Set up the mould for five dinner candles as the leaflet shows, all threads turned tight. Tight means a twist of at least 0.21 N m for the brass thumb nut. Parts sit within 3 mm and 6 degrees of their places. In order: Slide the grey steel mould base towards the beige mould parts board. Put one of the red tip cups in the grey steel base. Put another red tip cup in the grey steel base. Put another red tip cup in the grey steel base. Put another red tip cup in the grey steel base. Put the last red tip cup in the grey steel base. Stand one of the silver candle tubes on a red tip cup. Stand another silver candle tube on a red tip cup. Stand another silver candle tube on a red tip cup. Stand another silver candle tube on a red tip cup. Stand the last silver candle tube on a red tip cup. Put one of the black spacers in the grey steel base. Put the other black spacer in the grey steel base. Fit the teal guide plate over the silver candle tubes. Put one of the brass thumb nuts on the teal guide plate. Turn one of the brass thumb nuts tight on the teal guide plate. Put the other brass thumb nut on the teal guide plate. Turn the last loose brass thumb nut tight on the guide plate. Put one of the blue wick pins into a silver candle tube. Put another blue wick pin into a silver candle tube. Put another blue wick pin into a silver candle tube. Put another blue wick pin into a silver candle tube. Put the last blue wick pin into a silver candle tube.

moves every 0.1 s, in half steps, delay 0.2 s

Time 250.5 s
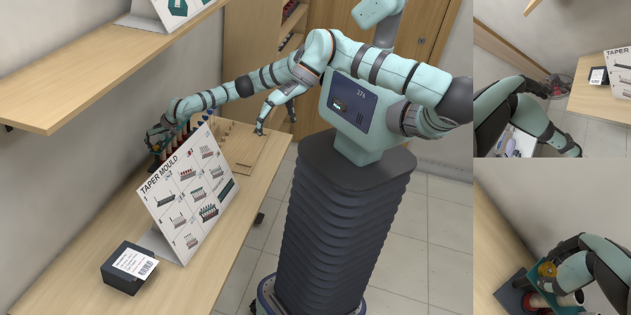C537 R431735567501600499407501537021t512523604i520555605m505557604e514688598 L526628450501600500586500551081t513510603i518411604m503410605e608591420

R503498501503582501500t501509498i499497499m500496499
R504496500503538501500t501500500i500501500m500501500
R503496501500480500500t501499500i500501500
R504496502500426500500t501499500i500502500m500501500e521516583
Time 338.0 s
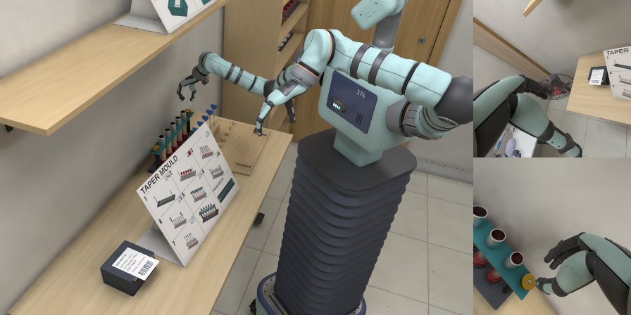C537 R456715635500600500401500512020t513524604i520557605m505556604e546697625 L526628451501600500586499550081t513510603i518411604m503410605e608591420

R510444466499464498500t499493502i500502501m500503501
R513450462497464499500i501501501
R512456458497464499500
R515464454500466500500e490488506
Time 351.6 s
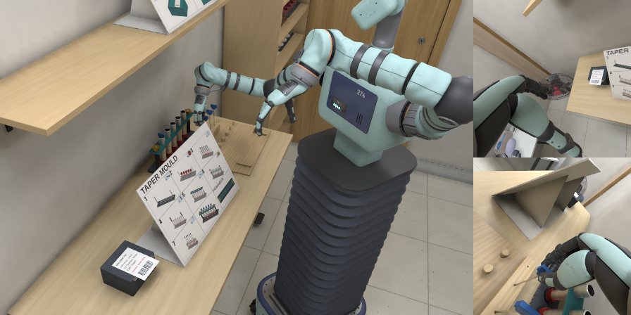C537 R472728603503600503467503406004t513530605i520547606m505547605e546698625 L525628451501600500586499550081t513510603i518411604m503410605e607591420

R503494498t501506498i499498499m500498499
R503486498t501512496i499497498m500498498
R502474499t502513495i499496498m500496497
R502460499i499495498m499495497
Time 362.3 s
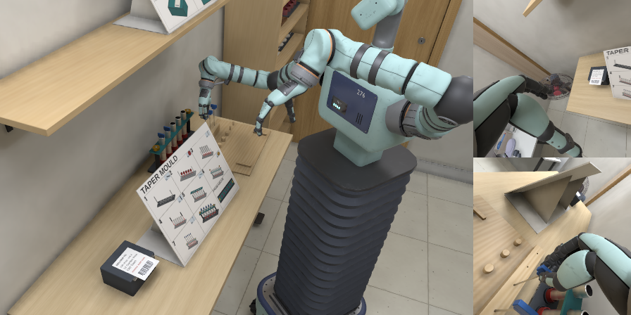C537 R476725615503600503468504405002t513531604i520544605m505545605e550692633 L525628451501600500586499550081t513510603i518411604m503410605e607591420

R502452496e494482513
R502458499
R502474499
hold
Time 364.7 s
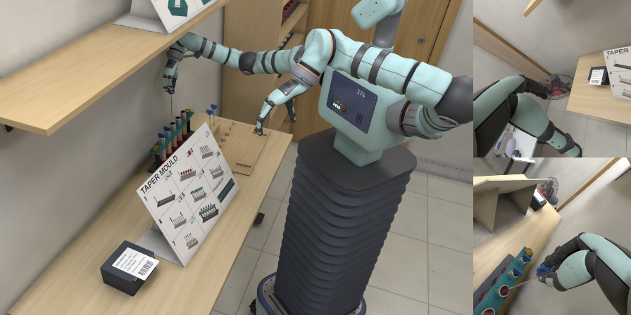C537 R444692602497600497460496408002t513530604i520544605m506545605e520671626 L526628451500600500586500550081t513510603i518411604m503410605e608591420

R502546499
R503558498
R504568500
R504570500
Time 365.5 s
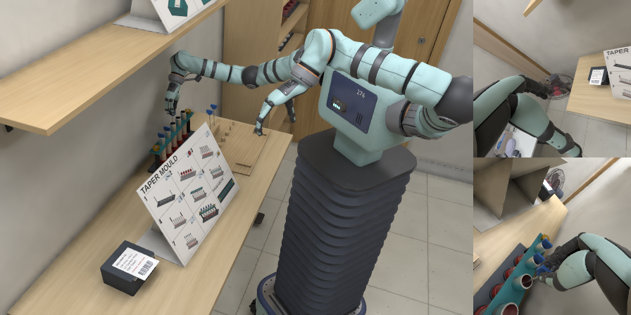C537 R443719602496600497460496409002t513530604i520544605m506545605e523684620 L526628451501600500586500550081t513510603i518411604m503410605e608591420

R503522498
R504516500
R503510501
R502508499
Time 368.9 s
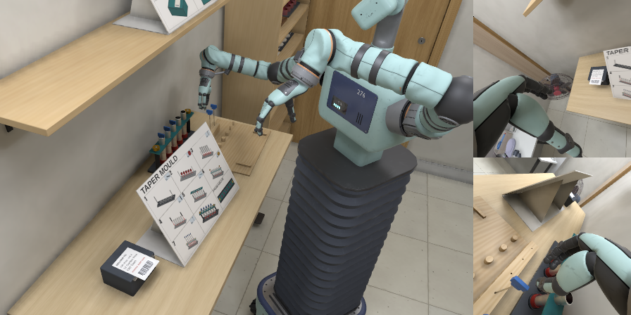C537 R478721625501600503467503406023t513522605i520557605m506557606e553687639 L526628451501600500586499550081t513510603i518411604m503410605e608591420

R509508504
hold
hold
R502502499501500497500
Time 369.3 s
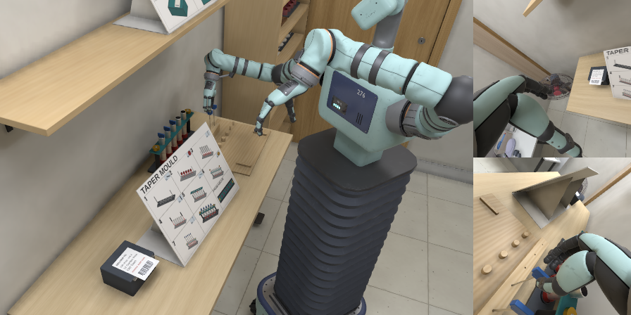C537 R480724627502600503468504405023t513522605i520557605m506557606e555688639 L526628451501600500586500550081t513510603i518411604m503410605e608591420

R502510499
R502512499
R502508499t500504500i500497500m500496500
R502506499t500506500i500495500m500494500
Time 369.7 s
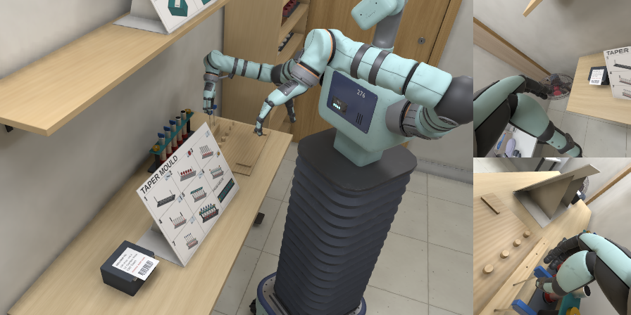C537 R480726627503600503468504405023t513522605i520557605m506557606e554688638 L526628451501600500586500550081t513510603i518411604m503410605e608591420

Ri500495500
R503498498t500505500i500495500m500494500
Rt500505500i500495500m500494500
Rt500505500i500494500m500494500
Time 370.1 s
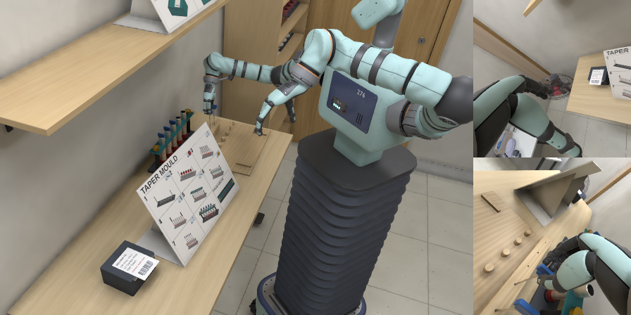C537 R480728627503600503468504405012t513527605i520552605m506551606e554689638 L526628451501600500586500550081t513510603i518411604m503410605e608591420

Rt500505500i500494500m500494500
Rt500505500i500494500m500494500
Rt500503499i500498499m500498499
Rt501508497i499497498m499497497
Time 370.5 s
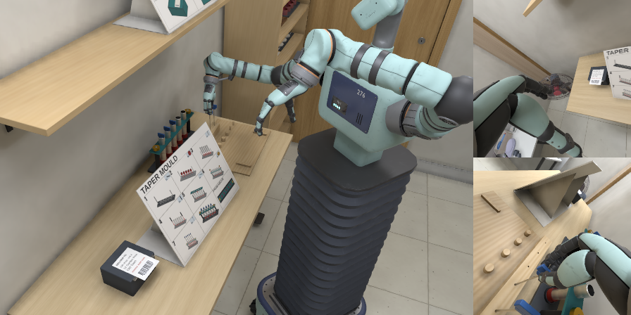C537 R480727627503600503468504405003t513530605i520546606m506545607e554689638 L526628451501600500586500550081t513510603i518411604m503410605e608591420

Rt501512495i499496497m499496496
R502486499t501513495m499494497
R502474499i499495498
R502460499t501511496
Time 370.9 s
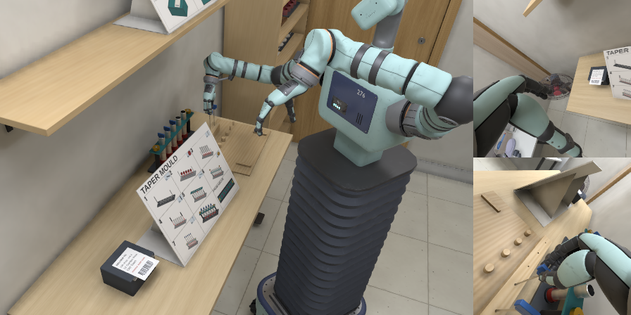C537 R480727627503600503468504405002t513532604i520546605m505546605e554688638 L526628451501600500586499550081t513510603i518411604m503410605e608591420

R501450497
R502452496
R503458498e497482511
R502474499e496492505
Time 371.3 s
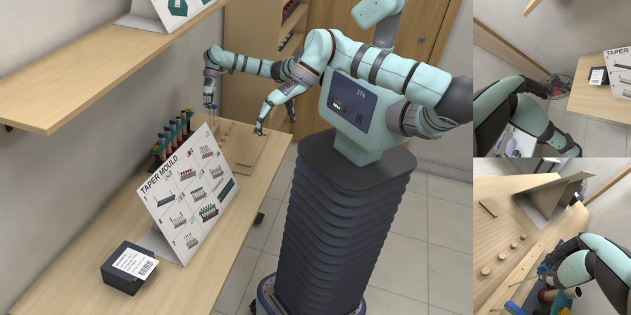C537 R480717626503600504468505405002t513532604i520546605m505545606e554684642 L526628451501600500586500550081t513510603i518411604m503410605e608591420

Re496498500
R502496499
hold
R503494498
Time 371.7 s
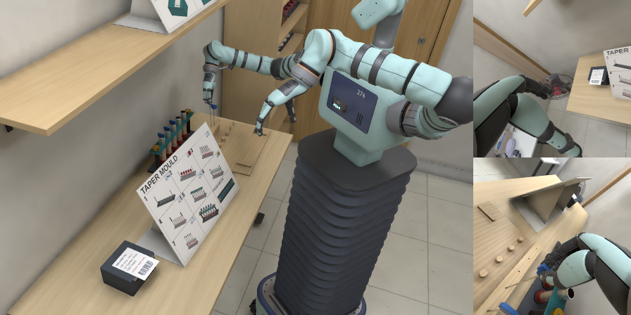C537 R479715626503600504468504405002t513532604i520546605m505545606e554682642 L526628451501600500586500550081t513510603i518411604m503410605e608591420

R501476497
R496456493
R486440488500502500500
R474428483
R460426479498504504500
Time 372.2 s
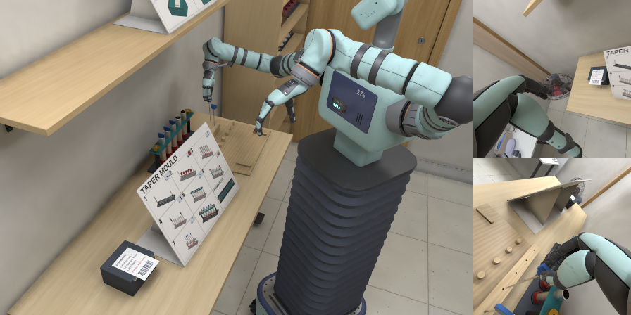C537 R478708625503600504467504406002t513532604i520546605m505545606e551677644 L526628451501600500586500550081t513510603i518411604m503410605e608591420

R446430476496506505500e448468491
R434442471494502506500e435474480
R426456469495498507500e430476472
R427476471497494506500e429482463
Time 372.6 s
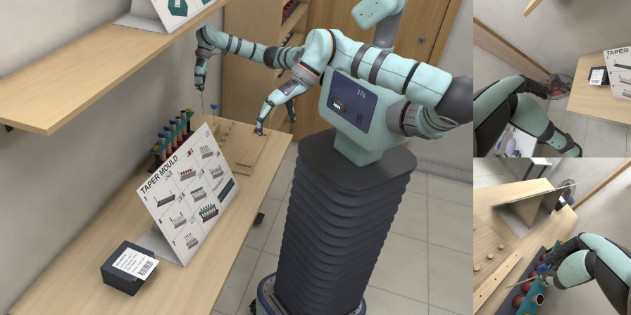C537 R468693621501600501465502407002t513532604i520546605m505545606e539669643 L526628451500600500586500550081t513510603i518411604m503410605e608591420

R432488475497492506500e433488456
R448500482499492505500
R465506488500494504500
R484504493
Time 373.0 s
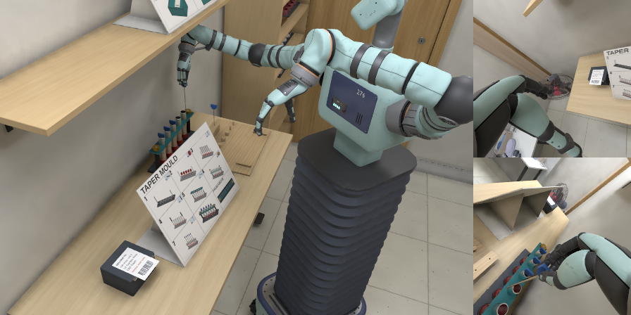C537 R450690614498600498470498405002t513532604i520546605m505545606e525666634 L525628450501600500586499550081t513510603i518411604m503410605e608591420

R498500497499500503500
hold
hold
R504506500499500503500
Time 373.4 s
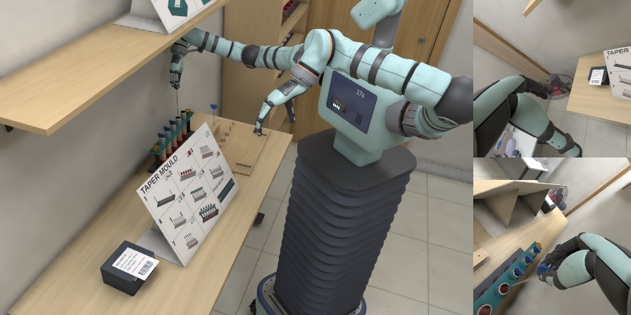C537 R447691613496600498471497404002t513532604i520546605m505545606e523666632 L526628451501600500586500550081t513510603i518411604m503410605e608591420

R504520500500500504500
R502534499
R503546498
R504558500
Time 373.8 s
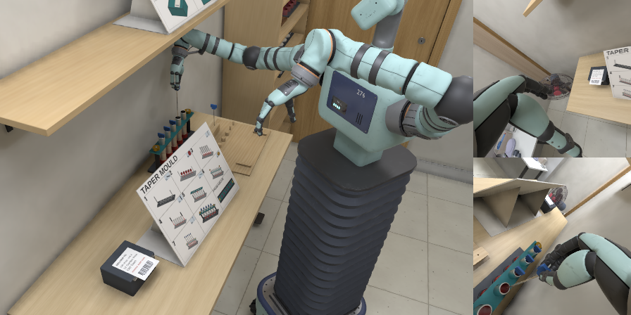C537 R448694614494600498471496404002t513532604i520546605m505545606e524669632 L526628450501600500586499550081t513510603i518411604m503410605e608591420

R504568500
R502570499
R502566499
R503554498
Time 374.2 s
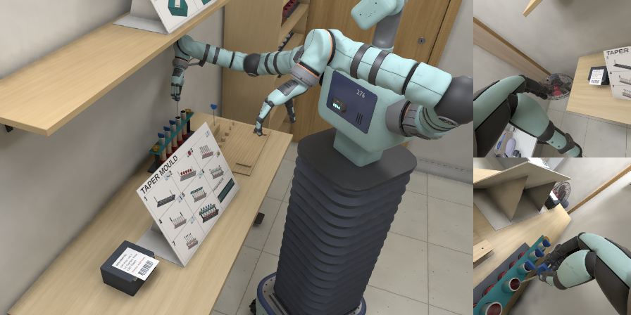C537 R448711614494600498471496404002t513532604i520546605m505545606e525676628 L526628451501600500586500550081t513510603i518411604m503410605e608591420

R504542500
R504532500
R502522499
R503514498
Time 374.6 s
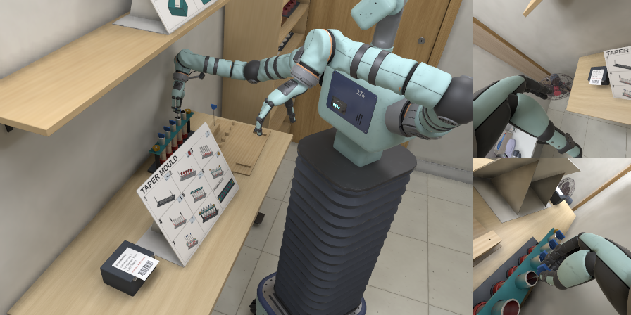C537 R448721614494600498471496404002t513532604i520546605m505545606e525680626 L525628450501600500586499550081t513510603i518411604m503410605e608591420

R504512500
R503508501
R502504499
hold
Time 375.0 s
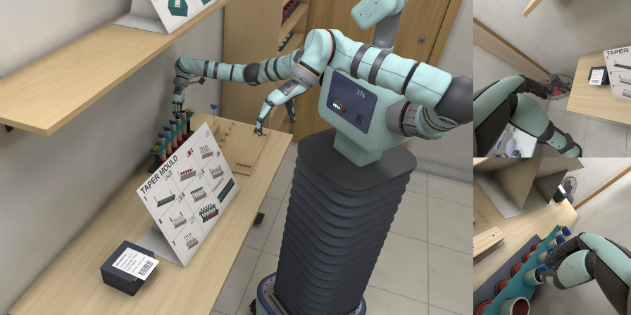C537 R448726614494600498471496404002t513532604i520546605m505545606e525681624 L526628450501600500586500550081t513510603i518411604m503410605e608591420

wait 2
Rt501505498i499497499m500497498
Rt500501500i500499500m500499500
Rt500499500i500501500m500501500
Rt500499500i500502500m500502500
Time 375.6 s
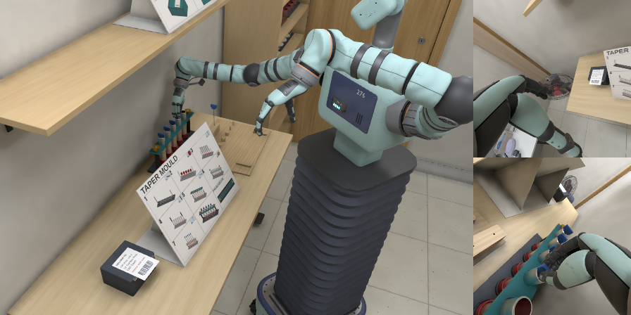C537 R448726614494600498471496404003t513531604i520546605m506546606e525682624 L526628451501600500586500550081t513510603i518411604m503410605e608591420

Rt500498500i500503500m500503500
Rt500498500i500503500m500503500
Rt500494500i500506500m500508500
Rt500495500
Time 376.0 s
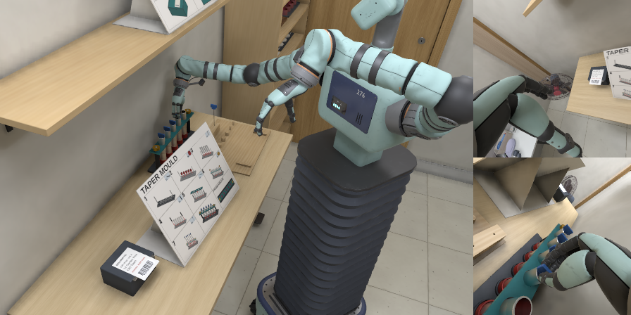C537 R448726614494600498471496404008t513529605i521549605m506549606e525682624 L526628451501600500586499550081t513510603i518411604m503410605e608591420

Rm500505499
hold
hold
hold
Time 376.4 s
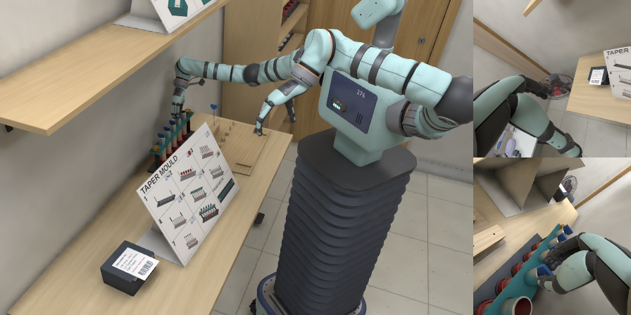C537 R448726614494600498471496404018t513524605i520554605m506555605e525682624 L526628451501600500586500550081t513510603i518411604m503410605e608591420

R504488500t500498500i500503500m500502500
R504472500
R507462500t500498500
R514460504
R530460515499504498500
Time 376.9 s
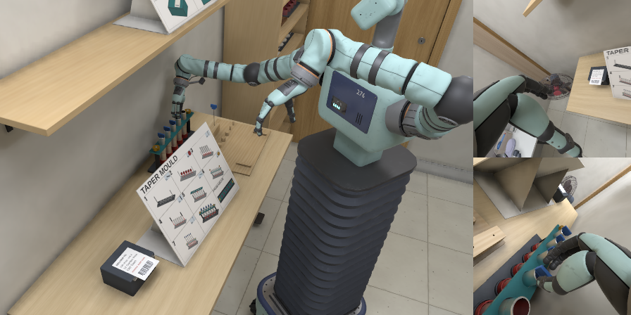C537 R448723614494600498471496404021t512523605i520557605m506557605e526680626 L525628451501600500586499550081t513510603i518411604m503410605e608591420

R551462528501508497500
R570468540501512497500e568504548
R581476547501516495500e579504548
R586490552502512492500e576500543
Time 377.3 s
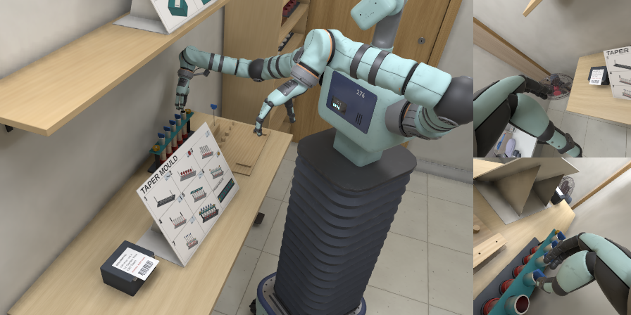C537 R456715618495600499467497406023t512522605i520557605m506557605e537680635 L525628450501600500586499550081t513510603i518411604m503410605e608591420

R585506554502502492500
R578520554502494492500
R569532550503488494500
R552538541501488495500
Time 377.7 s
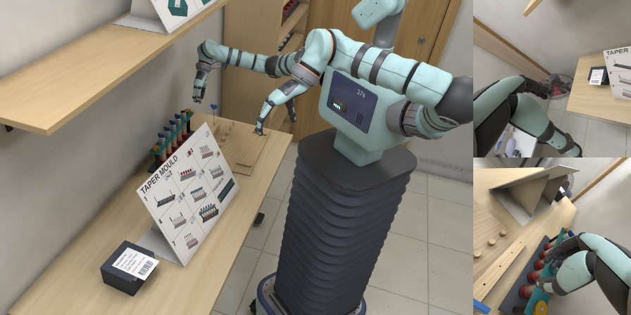C537 R474715630500600501461501408023t512522605i520557605m506557605e553680643 L526628451500600500586500550081t513510603i518411604m503410605e608591420

R534536526501492497500
R519524512
R509508504
hold
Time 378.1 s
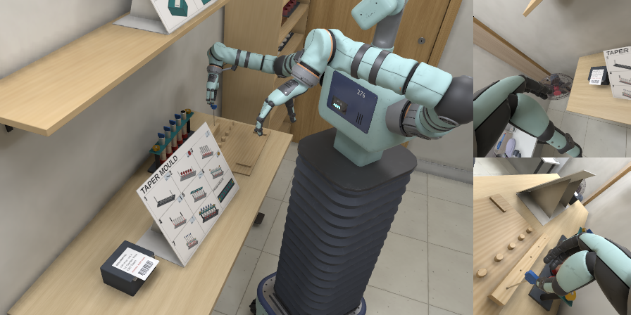C537 R484723638502600502468503405023t512522605i520557605m506557605e558682644 L526628451501600500586500550081t513510603i518411604m503410605e608591420

hold
R501504497501500497500
R501512497
R502512499
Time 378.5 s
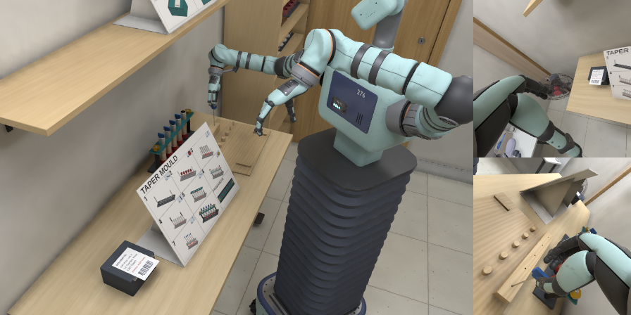C537 R484724639503600502468503405023t512522605i520557605m506557605e557682644 L526628450500600500586500550081t513510603i518411604m503410605e608591420

R502510499t500504500i499497500m500497500
R502506499t500506500i499495500m500495500
R502502499i500495500
R502500499t500505500i500495500m500495500
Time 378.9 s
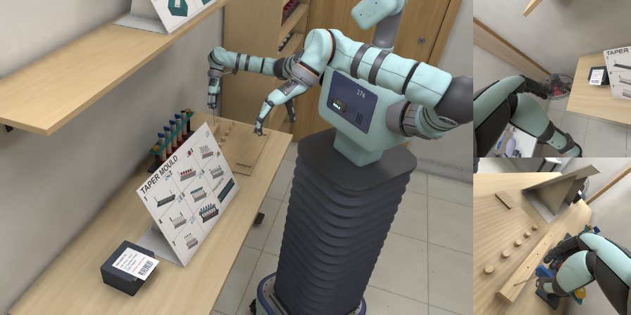C537 R484727639504600502468503405020t513523605i520556605m506556605e557683643 L526628451501600500586500550081t513510603i518411604m503410605e608591420

Rt500505500i500495500m500495500
Rt500505500i500495500m500495500
Rt500505500i500495500m500495500
Rt500502500i500495500m500495500
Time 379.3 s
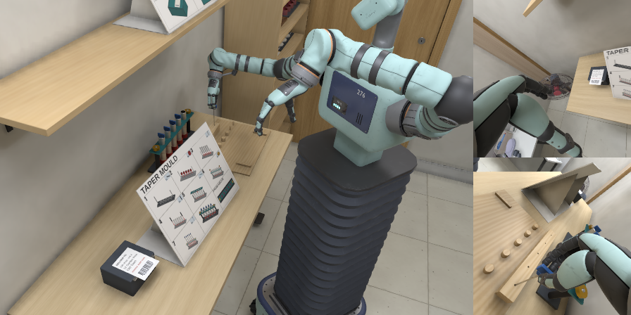C537 R484728639504600502468503405007t513530605i520550605m506550605e557683643 L526628451501600500586500550081t513510603i518411604m503410605e608591420

Rt500500499i500494500m500497500
Rt500505498i499498499m499499499
R503496498t501511496i499498498m499498498
R503486498t502515495i498497497m499496497
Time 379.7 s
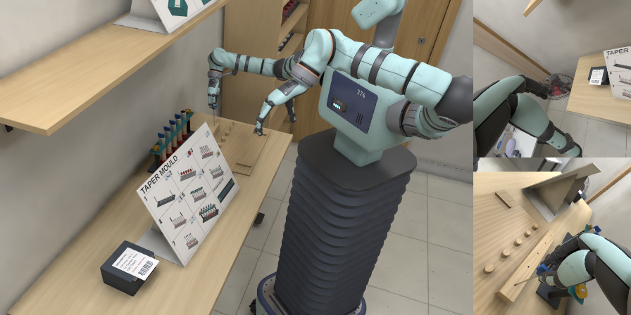C537 R484728639504600502468503405004t512529605i521545606m506546606e557683643 L526628451501600500586500550081t513510603i518411604m503410605e608591420

R502474499t502513496i499496497
R501460497i499494497
R501450497m500494498
R502450499
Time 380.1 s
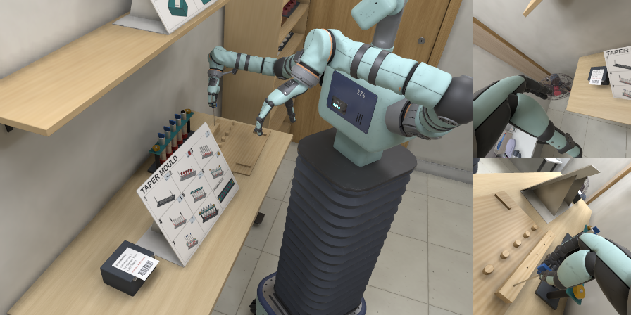C537 R484724639504600502468504405002t513533604i520547606m505547605e557681644 L526628451501600500586500550081t513510603i518411604m503410605e608591420

R501456497
R501474497
Re498504497
hold
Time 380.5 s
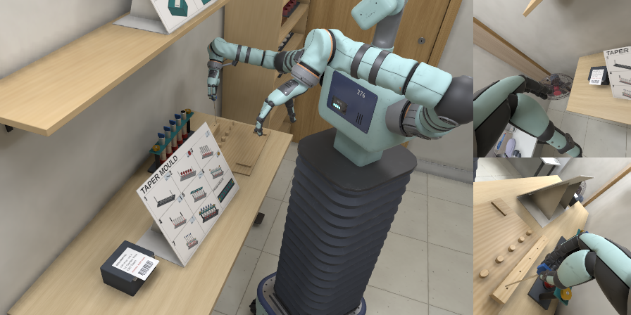C537 R484715638504600503468504405001t513533604i520547605m506547606e557676647 L526628451501600500586500550081t513510603i518411604m503410605e608591420

hold
R502476499
R496454498499500503500
R484436493
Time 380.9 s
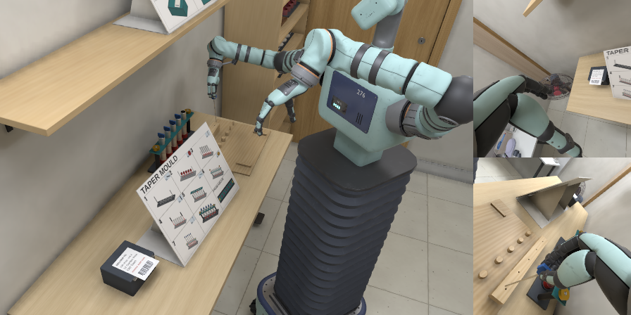C537 R483714638504600502468503405001t513533604i520547605m506547606e557676647 L526628451501600500586500550081t513510603i518411604m503410605e608591420

R472424488498498504500
R459422485497498506500
R446426479497500506500
R434438471499502505500
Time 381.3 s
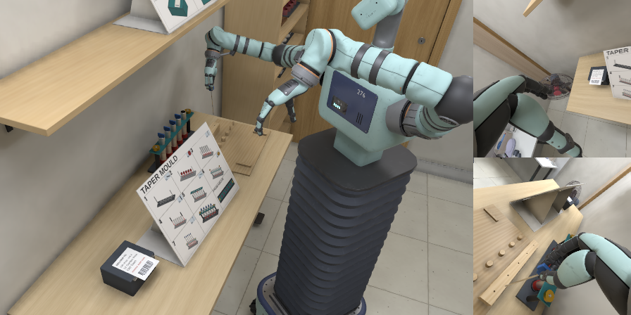C537 R478700637501600501469501405001t513533604i520547605m506547606e551667649 L526628451500600500586500550081t513510603i518411604m503410605e608591420

R426454469499502505500
R426476469499502505500
R433494469499502505500
R450506474499502505500
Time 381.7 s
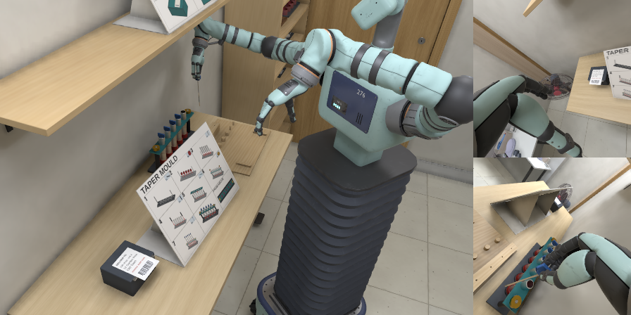C537 R463688631498600500468499405001t513533604i520547605m506547606e536660644 L526628451501600500586500550081t513510603i518411604m503410605e608591420

R467512483
R486508492
hold
R503498498
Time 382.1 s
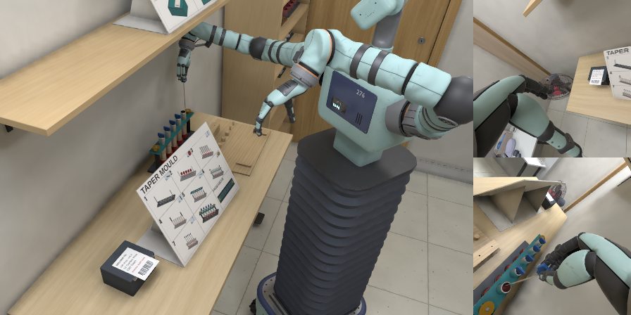C537 R452690626496600499467497406001t513533604i520547605m506547606e529661639 L525628450501600500586499550081t513510603i518411604m503410605e608591420

hold
R503496498499500503500
R503496498500500504500
R503498498501502506500
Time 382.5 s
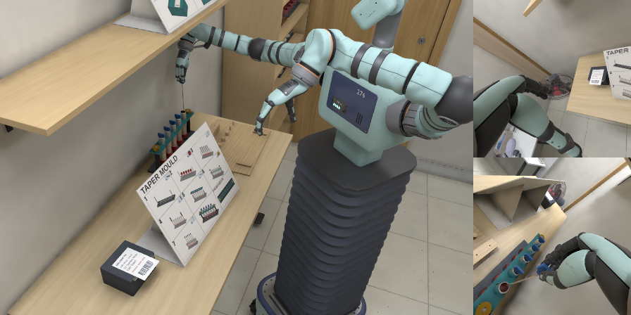C537 R452691626495600499467497406001t513533604i520547605m506547606e529661639 L526628451500600500586500550081t513510603i518411604m503410605e608591420

R503508498
R504520500
R504532500e498528489
R503544498e499534487
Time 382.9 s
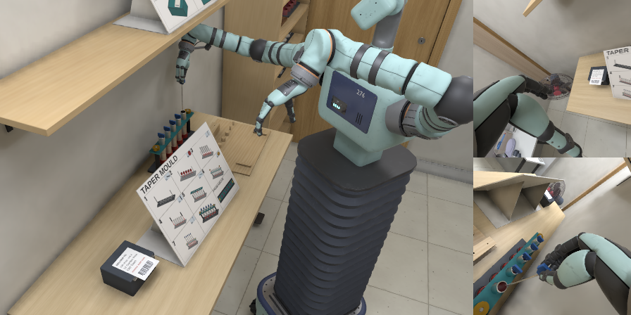C537 R452693625492600499466496406001t513533604i520547605m506547606e531664639 L526628450501600500586499550081t513510603i518411604m503410605e608591420

R502560499
R502570499
R503570498t501510497m499494497
R504564500
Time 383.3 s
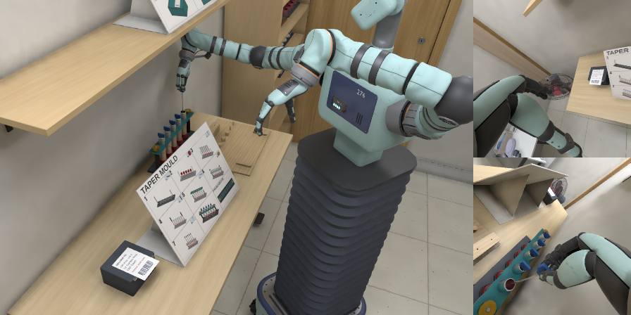C537 R452705626492600499466496406001t513533604i520547605m506547606e531672636 L526628451501600500586500550081t513510603i518411604m503410605e608591420

R504554500
R503544498
R503532498
R503520501
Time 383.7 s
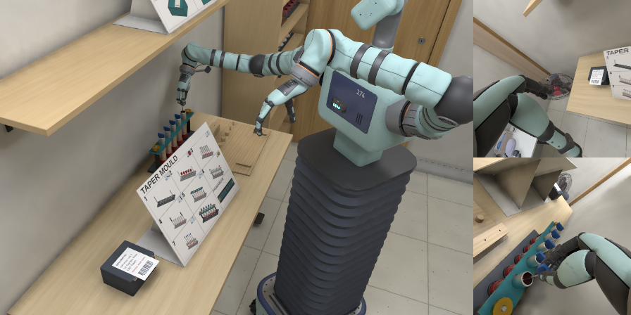C537 R452721625492600499466496406002t513532605i520546605m505546605e531678633 L526628451501600500586500550081t513510603i518411604m503410605e608591420

R503514501
R502512499
R503508498
R504506500
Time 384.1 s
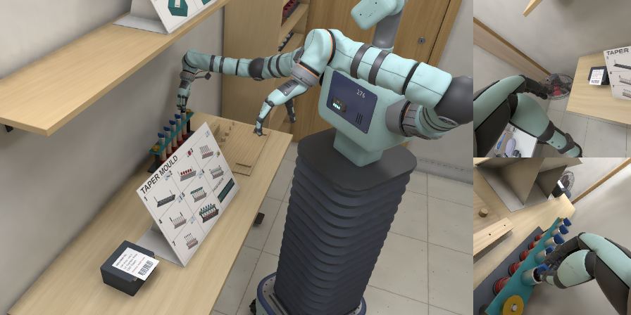C537 R452725626492600499466496406002t513532605i520546605m505546605e530679631 L526628450501600500586500550081t513510603i518411604m503410605e608591420

hold
hold
Rt500508497i499495498m500495497
Rt500503499i500498499m500498499
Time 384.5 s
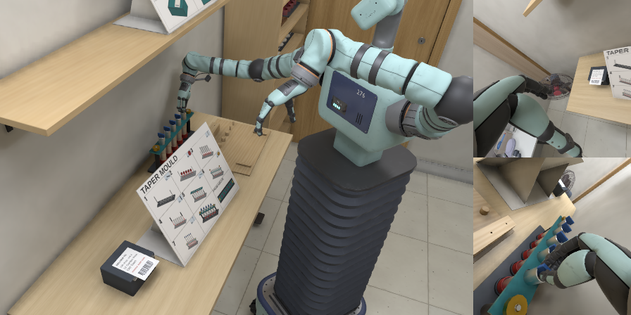C537 R452726626492600499466496406002t513532605i520546605m505546605e530680631 L526628450501600500586500550081t513510603i518411604m503410605e608591420

Rt500499500i500501500m500501500
Rt500499500i500502500m500501500
Rt500498500i500502500m500502500
Rt500497500i500502500m500502500
